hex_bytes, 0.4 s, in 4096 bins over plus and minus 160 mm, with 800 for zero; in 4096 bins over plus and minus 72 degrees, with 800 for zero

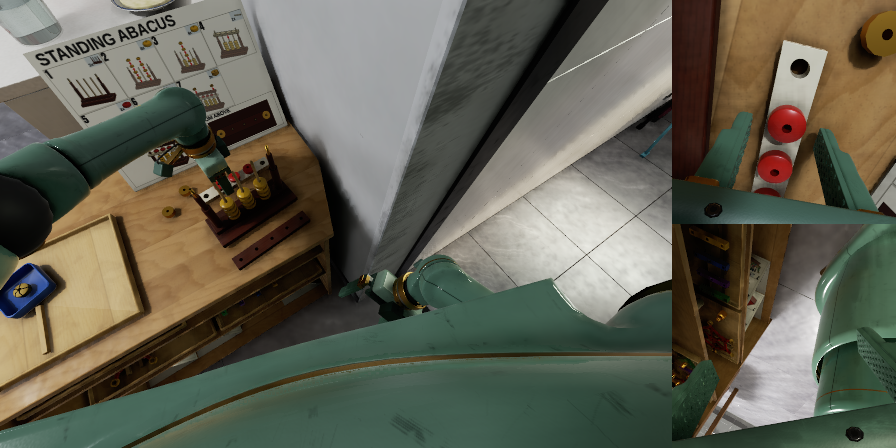R 63 647 119, -57 82 -6, 75 48 -46, 110. L -272 558 395, 1 100 0, -63 1 78, 50. Camera 1323, 0 89 45, 100 0 0

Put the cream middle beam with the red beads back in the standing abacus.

8008008008008008000008087F98608008008008BB
